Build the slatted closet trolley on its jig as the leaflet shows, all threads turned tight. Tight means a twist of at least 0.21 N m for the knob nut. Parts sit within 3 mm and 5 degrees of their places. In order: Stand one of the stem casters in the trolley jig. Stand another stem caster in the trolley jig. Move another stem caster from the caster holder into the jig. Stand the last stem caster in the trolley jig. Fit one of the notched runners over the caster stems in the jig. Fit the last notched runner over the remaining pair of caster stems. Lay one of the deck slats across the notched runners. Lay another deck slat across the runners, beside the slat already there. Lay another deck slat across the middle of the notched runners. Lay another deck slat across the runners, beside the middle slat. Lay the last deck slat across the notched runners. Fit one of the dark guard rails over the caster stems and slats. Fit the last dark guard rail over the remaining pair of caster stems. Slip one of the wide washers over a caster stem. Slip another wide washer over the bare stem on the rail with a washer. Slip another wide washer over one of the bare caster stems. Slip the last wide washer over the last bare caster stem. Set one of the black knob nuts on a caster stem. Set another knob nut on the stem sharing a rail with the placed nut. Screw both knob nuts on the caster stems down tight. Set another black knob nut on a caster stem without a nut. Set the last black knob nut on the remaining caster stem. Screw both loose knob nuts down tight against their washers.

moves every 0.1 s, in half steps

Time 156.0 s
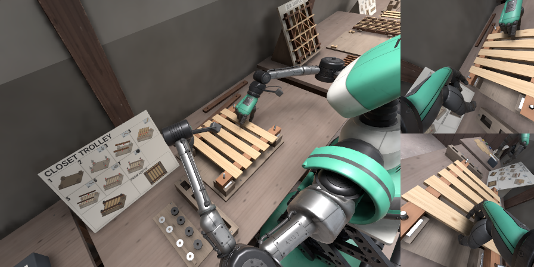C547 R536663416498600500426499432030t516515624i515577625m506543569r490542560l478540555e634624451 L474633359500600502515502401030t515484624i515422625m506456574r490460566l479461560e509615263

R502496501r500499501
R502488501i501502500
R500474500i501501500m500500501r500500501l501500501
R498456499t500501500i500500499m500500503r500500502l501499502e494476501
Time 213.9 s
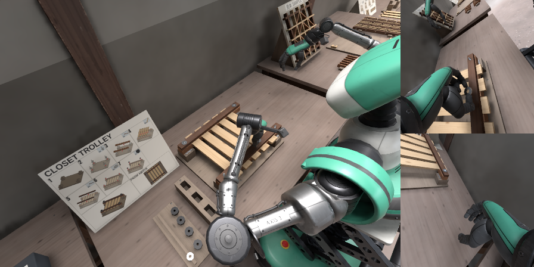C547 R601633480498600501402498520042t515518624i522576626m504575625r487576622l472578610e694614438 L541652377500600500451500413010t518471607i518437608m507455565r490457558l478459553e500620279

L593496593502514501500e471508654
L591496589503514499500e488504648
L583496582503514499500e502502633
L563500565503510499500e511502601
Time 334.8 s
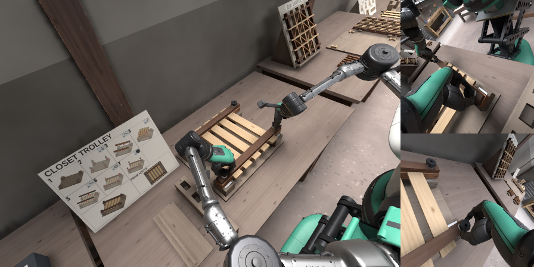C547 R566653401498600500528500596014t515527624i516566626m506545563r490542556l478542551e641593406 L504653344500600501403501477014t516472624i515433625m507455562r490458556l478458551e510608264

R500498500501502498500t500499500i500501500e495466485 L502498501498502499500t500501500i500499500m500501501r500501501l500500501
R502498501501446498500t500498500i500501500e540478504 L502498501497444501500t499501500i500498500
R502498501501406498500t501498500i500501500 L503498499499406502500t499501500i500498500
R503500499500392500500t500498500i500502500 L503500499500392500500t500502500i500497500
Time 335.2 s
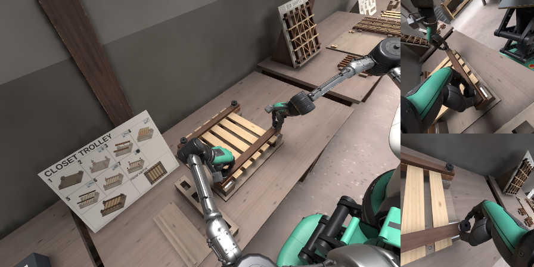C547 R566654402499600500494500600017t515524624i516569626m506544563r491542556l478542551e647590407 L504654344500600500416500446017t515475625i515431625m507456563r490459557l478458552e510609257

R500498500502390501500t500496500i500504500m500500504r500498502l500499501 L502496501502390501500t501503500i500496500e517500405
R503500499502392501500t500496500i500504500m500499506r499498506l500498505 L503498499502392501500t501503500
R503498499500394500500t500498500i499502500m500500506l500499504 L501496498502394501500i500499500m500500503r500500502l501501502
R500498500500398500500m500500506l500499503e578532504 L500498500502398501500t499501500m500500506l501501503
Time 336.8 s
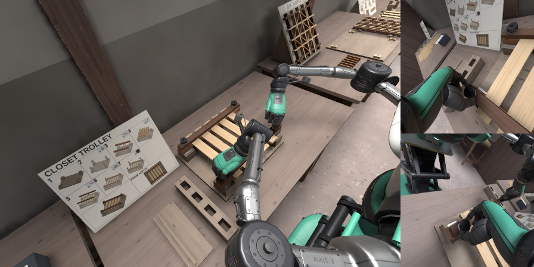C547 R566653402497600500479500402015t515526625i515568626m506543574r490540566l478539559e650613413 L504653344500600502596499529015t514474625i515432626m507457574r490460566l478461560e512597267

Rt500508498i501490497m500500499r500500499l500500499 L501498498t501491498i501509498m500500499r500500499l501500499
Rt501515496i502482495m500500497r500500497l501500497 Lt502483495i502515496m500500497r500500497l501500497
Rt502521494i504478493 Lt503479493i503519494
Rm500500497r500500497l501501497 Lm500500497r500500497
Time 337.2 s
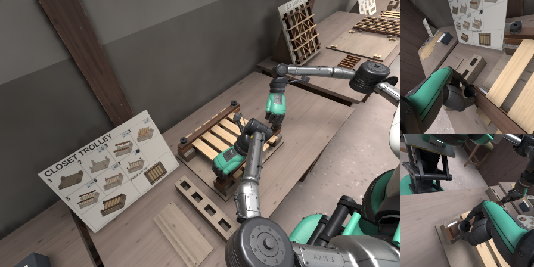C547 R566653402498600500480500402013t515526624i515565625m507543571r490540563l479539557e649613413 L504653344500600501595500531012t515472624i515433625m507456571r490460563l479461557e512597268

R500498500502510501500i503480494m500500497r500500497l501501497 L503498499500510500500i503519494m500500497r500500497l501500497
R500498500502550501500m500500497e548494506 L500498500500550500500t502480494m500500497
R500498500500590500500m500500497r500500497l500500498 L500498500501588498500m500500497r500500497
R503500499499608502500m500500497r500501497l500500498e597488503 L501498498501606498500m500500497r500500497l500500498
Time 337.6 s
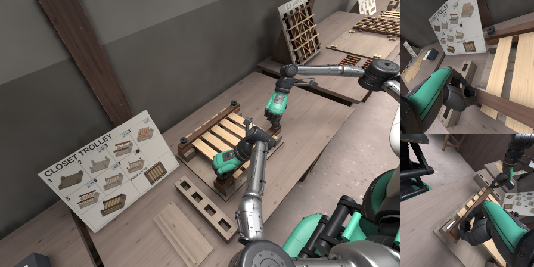C547 R566653402499600501449500414013t515527624i515565625m507543568r490540561l479540554e658612414 L504653344501600500600499498012t515472624i515433625m507456568r490460561l479461555e512598260

R503500499499610502500 L501498498500610500500e509532395
R502500501499604502500m500500497r500501497l500501498 L502498501502604501500m500500497r500499497l500500498
R502498501499600502500 L502498501503598499500
R503500499499598502500 L501498498501596498500
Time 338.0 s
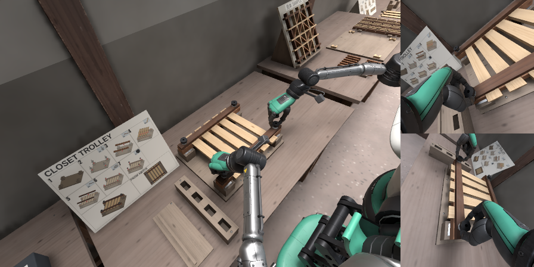C547 R566653402499600501402499482012t514527624i515566626m507543565r490541557l478541552e673607413 L504653344500600500564500423012t516472624i515433625m507456564r491459557l479461553e514605241

R503500499501594503500m500501498r500501499l500501499 L500500500501594498500m500499498r499499499l500499499
R503500499501594503500 L502498501502594497500
R503500499500596500500 L500498500502594497500e497504501
R500500500500598500500m500501499r499501499 L500500500503596499500r500498499l500499499
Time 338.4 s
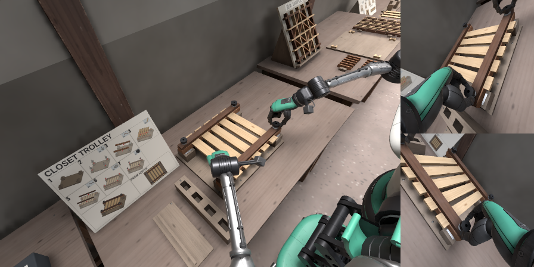C547 R566653402498600500412498548013t514527624i515566626m507544563r490542556l478541551e673603412 L504653344501600500501500400013t516472624i515433625m507455563r490459557l478460552e515609237

R500500500502602501500 L500500500503600499500
R502500501502604501500e413470496 L502498501501606498500
R502500501500608500500 L502498501501608498500
R502498501500610500500e393476483 L503498499501610498500e483496588
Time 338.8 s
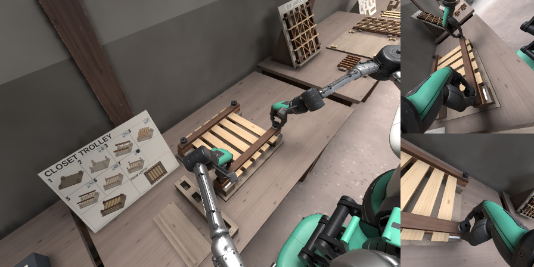C547 R566653402497600500470499596013t514527624i515566626m507545562r490542556l478541551e657598411 L504653344500600500431501427013t516472624i515433625m507455563r490457556l478459551e512609248

R501500498501612498500e394480477 L503500499500612500500
R501500498499604497500t503514496i503485495e401466467 L504500500500606500500t501485496i502515496l500499500
R501498498499570497500t501505499i501495499e437464468 L503498499500570500500t500495499i500505499l500499500
R501498498501526498500t500499500i500501500e473468479 L503498499500524500500t500501500i500499500l500501500
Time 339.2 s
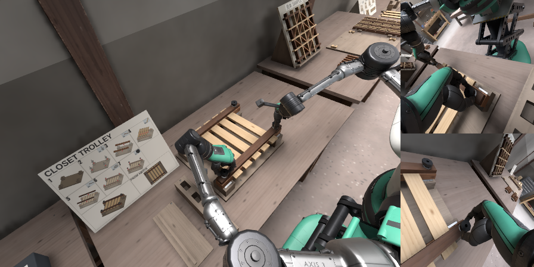C547 R566653402497600500528501596014t514526624i515566626m507545562r490542556l478541551e639592405 L504653344501600501402501479014t516473624i515433625m507455563r490457556l478458551e510608266

R503500499501466498500t500499500e521476497 L501500498499464502500i501498500l500501500
R503500499501418498500t500498500i499501500 L501498498499416502500t500501500
R503500499501394498500t500498500i500502500 L501500498497394501500t500501500i500497500e509502398
R503496499501390498500t500496500i500506500m500499502r500499501l500499501 L503496499499388502500t501503500i500496500
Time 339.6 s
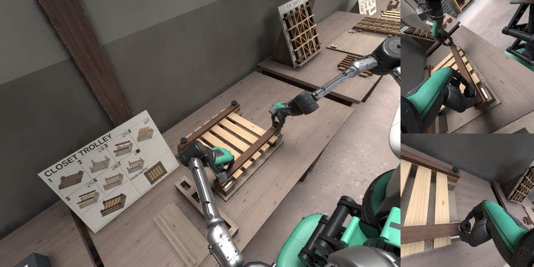C547 R566654402498600501472499596019t514523624i514569626m507545562r490542556l478541551e650590407 L504653344500600500429500429019t515476625i515430625m507455563r490457556l478459551e511608254

R503498499500390500500t501496500m500499506r501497503l501498503 L503498499499390502500
R501500498500392500500t501498500i501503499m500500507r500498506l501498505 L500498500502392501500t500503500i500499500m500501502r500501502l501500501e521500421
R500500500500398500500m500500506r500499505 L500498500502396501500m500501506r500502504l501500503
R500498500500402500500i500499500m499500506 L500498500502400501500t499501500m500501509r500501503l501502504
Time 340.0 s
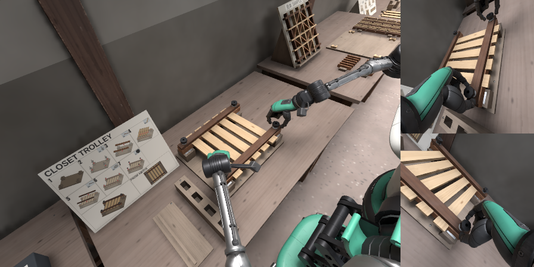C547 R566653402499600501418499558023t515521624i515573625m507545569r490540561l479539555e669597411 L504653344501600499490499401022t516479625i515428625m507456565r490458558l478459552e515608238

R500498500499404502500r500500502l500500502e546530502 L500498500502406501500m499500508r500501506l501501505
R501498503499408502500m500499504r500500502 L500498500501410503500m499500506
R501498503499410502500m500500502r500500502l500500502 L502498501501410503500l500500503
R499502502500408500500m500500501r500500502e486542510 L502502501501408503500m500500502r500500502
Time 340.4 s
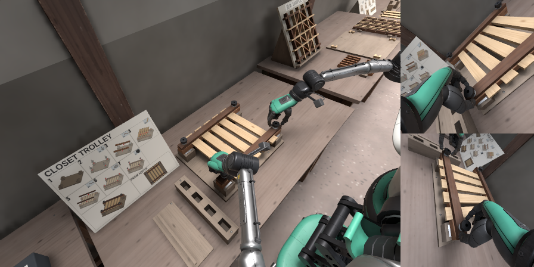C547 R566653402498600501401498485022t515521624i515573626m506544574r490540564l478539558e675602412 L505653344501600500561499421021t515479624i515428625m506457573r490459563l479461557e515606238

R499500502500408500500r500500502l500500502 L499500502501408503500r500500502l500500502e488472554
R499500502498402499500r500500502 L499498502499402502500
R500496500498394499500i500498500 L500496500499394502500t500498500r500501502l501500502e490454595
R501500498498390499500t500504500i500494500l501500501 L500498500498390503500t500495500i499504500
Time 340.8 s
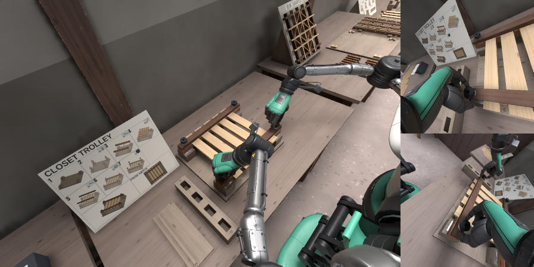C547 R566653402498600502429500430022t515521624i515572626m506544574r490540566l478539559e665609414 L505654344502600501596499473021t515479624i515428625m506457574r490459565l479461559e513600252

R499500497498390499500 L500498500496392502500t500495500
R498500499498418499500i500494500 L502498501497420501500t500495500i500504500
R498500499499460497500t500503500i500494499 L501500498499460502500t500495500i500505500
R501498498501518498500t500503500i500498499 L501498498499518502500t500499500i500501500e501494487
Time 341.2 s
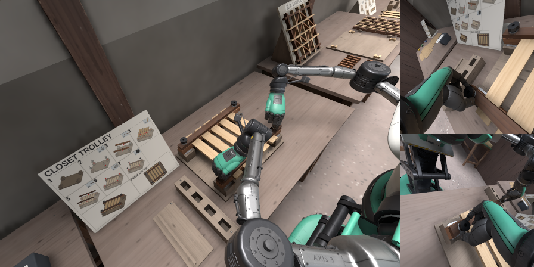C547 R566653402498600500477500403015t515525624i515567626m506544574r490540566l479539560e650612413 L504654344500600501596499527015t515474625i515432626m506457574r490460566l479461560e512597267

R503500499501572498500t500501500 L501498498498572499500t501492498i501508498m500500499r500499499l500500499
R504500500500602500500t501505499i501493499r500500499l500500499 L501498498500602500500t501484496i502514496m500500497r500500497l500500497
R503500499499612502500t502512497i502484496m500500497r500500497l500500497e596486501 L501500498500610500500t501480494i503520494
R500498500499608502500t502519494i503477493 L501500498502608501500t500481494m500500497r500500497e512536401
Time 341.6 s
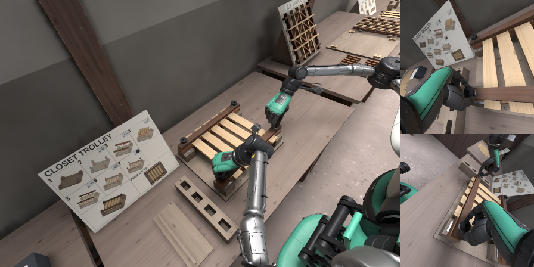C547 R566653402499600501419500442014t515526624i515566626m506544573r490540564l479539558e666610414 L505654344501600500591499458012t516472624i515433625m506457571r490460563l479461557e513601251

R500500500499602502500m500500497r500500497 L500500500502602501500t500481494i503521494m500500497r500500497l501499497
R502498501499598502500t502519495m500500497r500500497l501501497 L500498500503598499500i503520494m500500497r500500497
R503500499499598502500m500500497 L501500498501596498500m500500497r500500497
R503500499501596503500m500500497r500500497 L500500500503594499500m500500497r500500497l500500498
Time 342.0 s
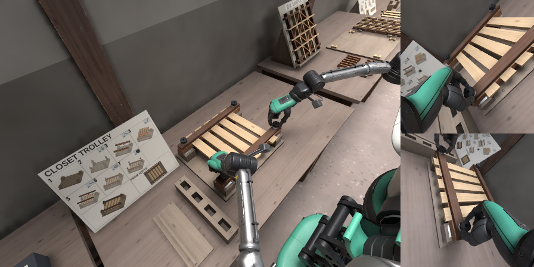C547 R566653402499600500400499509013t515526624i515566625m506544569r490540561l479540555e675605412 L505653344501600499541499409012t516472624i515433625m506457568r490460560l479460555e515607238

R501500498501596503500m500500497r500501497l500500498e486486500 L500500500503596499500
R500500500501596503500 L500498500503596499500t500480494m500500497r500499497l500500498e494502510
R502500501500600500500m500500497r500501497l500500498e441486504 L500500500501600498500
R502498501500604500500 L500500500501604498500
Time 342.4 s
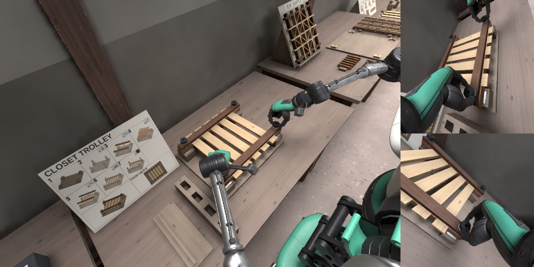C547 R566653402498600500430499571013t515526624i515566625m506544566r490541558l479540553e668601412 L504653344500600500472500404012t515472624i515433625m506457565r491459557l479460552e515608239

R500500500500608500500m500500497r500501498l500501498 L500500500501608498500m500499498r499499499l500499499
R499500497502612501500e394468486 L499500502501610498500
R501498498502612501500e394466474 L501500503501612498500e485498597
R501498498501612498500t502518495i503480494m500501499r500501499e398460463 L502500501501612498500t500481494i503519494m500499499r500499499l500499499
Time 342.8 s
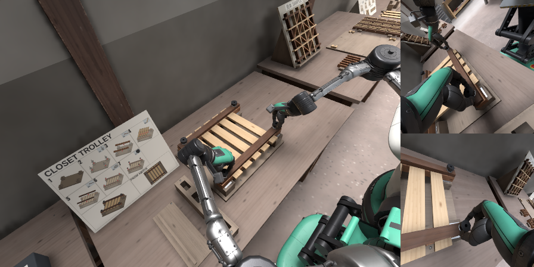C547 R566654402497600500502500600013t515526624i515566625m506544563r490542557l478541551e648596410 L504653344500600500412500453013t515472624i515433625m506456563r490459557l478459552e510608256

R499498497501586498500t501509498i502490498e422458463 L502498501501586498500t500491498i501509498r500499500
R499498497501546498500t500499500i500501500m500500501r500499500 L502500501501546498500t500501500i500499500m500500501r500501500l500501500
R501498498500490500500m500499501r500499501e507476493 L502500501500490500500m500501501r500501501l500501501
R502500501500434500500t501498500i500501500e551476506 L502500501497434501500t499501500i500498500
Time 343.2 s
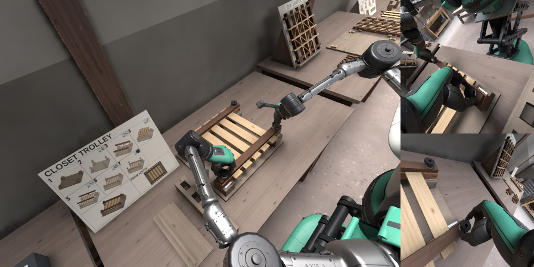C547 R566654402498600500526500597016t515525624i515568626m506544564r490541556l478541551e639590405 L504654344500600501403501475016t516474625i515432625m506455563r490459557l478459551e510608265

R502498501501400498500t500498500i500501500 L503498499497400501500t499501500i500498500
R503498499501390498500t500497500i500503500 L503498499499390502500t500503500i500497500e512500401
R503498499500390500500t500496500i500503500 L501498498502390501500t501505500i500496500m500501504r500500503l501500502
R502500501500392500500t500497500 L500498500502392501500m500500506l500500503
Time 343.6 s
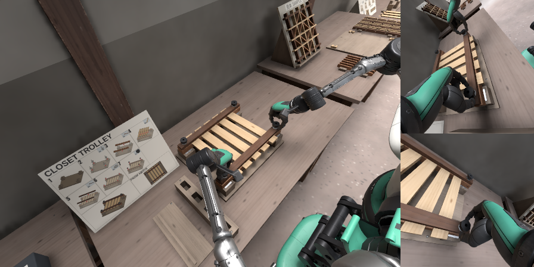C547 R566654402499600500443499582021t515521624i515571626m506544564r490541557l478541551e659591409 L504654344500600499456500410021t515478625i515428625m506457565r490459558l478459553e512608246

R500498500502396501500t500499500i500502500m500500502r500500502l500499501 L500498500502396501500t500502500i500499500m500499507r500501503l500501503e518498436
R500498500501400503500m500500506r500499504l501497503 L502498501502400501500m500500506r500501505
R500498500499404502500l500499505 L503498499502404501500t500499500m500500505l501502503
R500500500497408501500m500500506r500499506l500499504 L501500498502406501500r500500504l501501503
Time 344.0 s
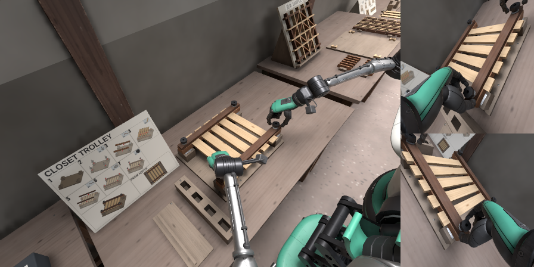C547 R567653402499600501405499532022t515521624i515572626m506544569r491540560l479539554e673599411 L505654344501600500518500402023t515479625i515427625m507457572r490460563l478460556e516608236

R499500502499410502500m500500505l500500503 L499498502501410503500r500500502l501501503
R499498502499408502500m500499503r499501503 L499498502499410502500r500500502e493476531
R499498502500408500500m500500502r500500502l501500502e474546512 L499498502499408502500l500500502
R499498502498404499500m500500501r500500502 L500500500498404503500
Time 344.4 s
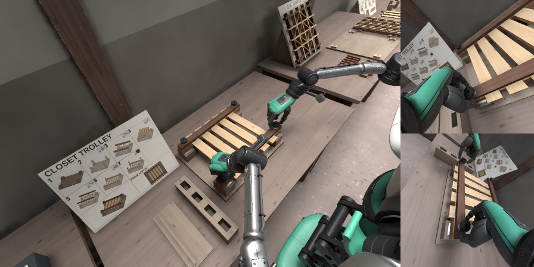C547 R566653402498600502409499459022t515521624i515573626m506543573r490540565l479539558e673606413 L505653344501600501580500440022t515479625i515427625m507456574r490460566l479461559e514604241

R500500500498398499500m500501501l500500502 L500500500498398503500
R500500500497392501500t500504500i500494499l500500502 L500500500497392501500t500495500i500505500e492460603
R498500499498390499500e402512498 L499498502497390501500t500494500
R498500499500404500500t500504500i500494500 L500498500496404502500i500505500
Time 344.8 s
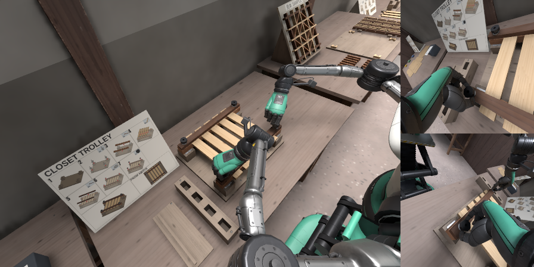C547 R566653402497600501463500407017t515524624i515569625m507544574r490540566l479539560e657612414 L504654344501600502599499513017t515475625i515430626m507456574r490460566l478461560e513596261

R501498498500442500500t499504500i500501500 L501498498496442502500t500495500i501500500
R501500498501476498500i500501500 L501498498497476501500t500497499i500503499
R501498498t499500500i501497499 Lt501490497i501510497m500500499r500499498l501500498
Rt501507498i501489498m500500499r500501498l500500499 Lt501483494i502518495m500500497r500500497
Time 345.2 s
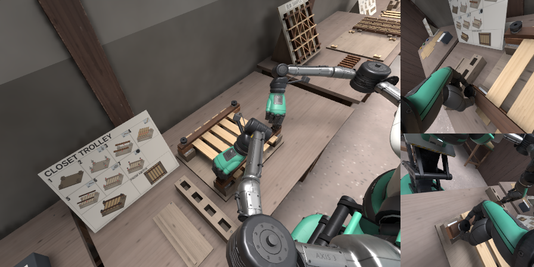C547 R566653402498600501480500402016t515525624i515568625m507544574r490540566l479539560e649612413 L505654344501600501595499531014t515472624i515432625m507456573r490460565l479461559e513595269

Rt501515496i502482496m500500497r500500497l501500497 Lt502480494i503520494l501500497
Rt502520494i503480494 Lm500500497r500500497l501500497
R500500500500516500500m500500497r500500497 L501498498500518500500i503518495m500500497r500500497
R500500500500558500500i503481494m500500497r500500497l501500497e557496507 L500500500500558500500m500500497r500500497l501500497
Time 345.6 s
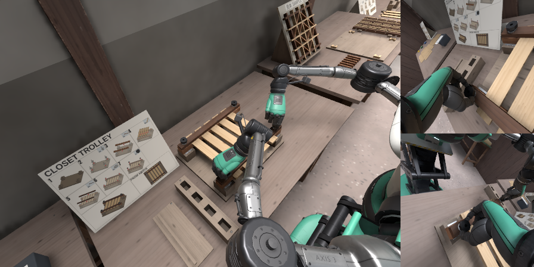C547 R566653402498600501476500403013t515527624i516565625m507544571r491540563l479539557e650612413 L505654344501600500596499527013t516472624i515433625m507456570r490460562l479461556e513595267

R502500501500594500500m500500497 L500500500502594501500t501481494m500500497r500500497e498516409
R502500501499610502500m500500497r500500497 L501498498503608499500
R502500501499610502500m500500497r500500497l500500498e588480495 L500500500501608498500m500500497r500499497l500499498
R502500501499604502500 L500500500500604500500
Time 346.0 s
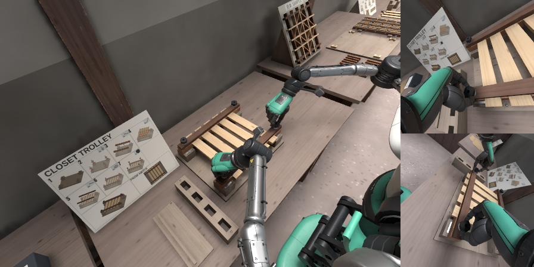C547 R566653402499600501417500444013t514527624i516566625m507544567r491540560l480539554e668609414 L504654344501600500590499455013t515472624i516433625m507456567r491460559l480461553e513601248

R502500501499600502500t503519495m500500497r499501497l500501498 L500500500503598499500
R500500500499596502500 L502500501501594498500m500499497r499499499l500499499e515526446
R501500498501594503500 L502498501501592498500
R503500499501594503500m500501498r500501499l500501499 L500500500501594498500
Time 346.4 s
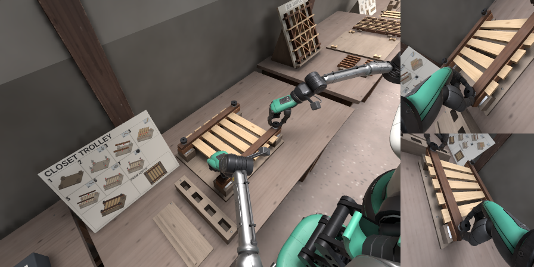C547 R566653402498600500402498519013t514527624i516566625m507544564r490541557l479540552e675604412 L505653344500600500532500405013t515472624i515433625m507455563r490459557l479459552e516606237

R502500501502596501500e470490503 L500500500501596498500r500499499l500499499
R500500500500598500500 L500500500503598499500
R500500500500602500500t504518494r500502499l500501499 L500500500501602498500e485496543
R500500500500606500500 L500500500501606498500r500498499
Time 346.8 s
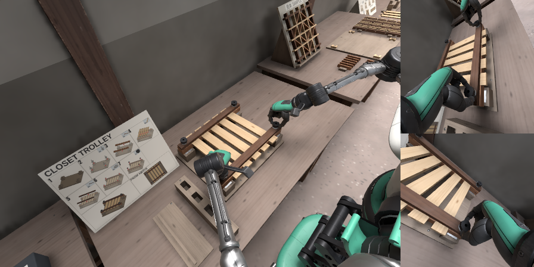C547 R566653402498600500439499579013t515527624i516566625m507545563r490542556l478541551e666601412 L504653344500600500461500408013t515472624i516433625m507455563r490458556l478458551e514608241

R500500500502610501500e395466487 L502500501501608498500
R500500500500612500500e392466478 L503500499501610498500
R500500500501612498500e393470471 L503500499500612500500
R499500497501598498500t502512497i501487496e409464465 L503500499500600500500t501488497i501512497e495494596
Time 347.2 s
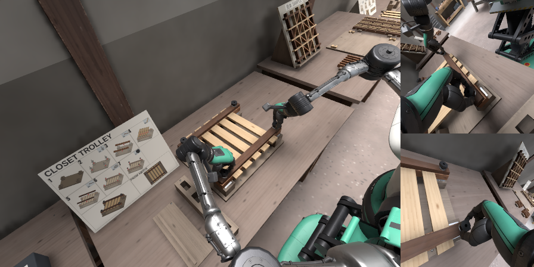C547 R566654402497600500514500599013t515527624i516566625m507545563r490543556l478542551e645595408 L504654344500600501407501464013t515472624i516433625m507455563r490457556l478458551e510607259

R499498497501562498500t500503499i500497499e443466470 L502500501500562500500t500497499i500503499
R501498498501514498500t500499500i500501500e484466481 L503500499497514501500t500501500i500499500
R502500501501456498500t501499500i501501500 L503500499497454501500t499501500i501498500
R502500501501412498500t501498500i501501500 L501498498499410502500t499501500i500497500
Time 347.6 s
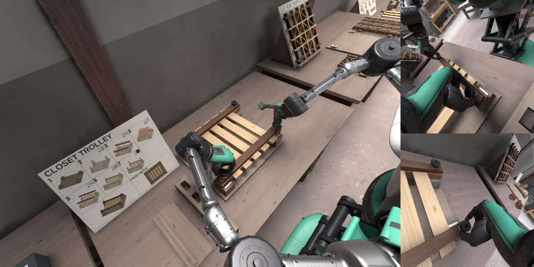C547 R566654402498600501508500600016t515525624i515568625m507545563r490543556l478542551e641588405 L504654344501600501409501458017t515475624i516431625m507455563r490457556l478458551e510607263

R503500499501392498500t500498500i500502500 L502500497499392502500t500501500i500497500
R503498499500390500500t499497500i500503500 L501498498499390502500t500502500i500497500e515500403
R502498501500392500500t499497500i500503500 L501498498500390500500
R502498501500394500500t500498500m500499503r500499502l500499501e595530510 L503498499502392501500t500503500i500499500m500501503r500501502l500501501
